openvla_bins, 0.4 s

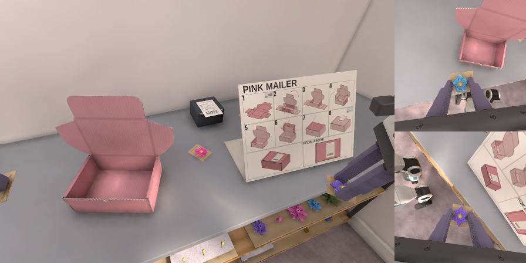R 330 122 409, -18 68 71, 46 -58 67, 41. L -344 89 286, 9 61 78, 94 -32 13, 41. Base. Camera 499, 0 -76 -65

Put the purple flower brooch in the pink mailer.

74 126 131 128 139 137 76 149 132 180 113 142 154 78 128 128 128
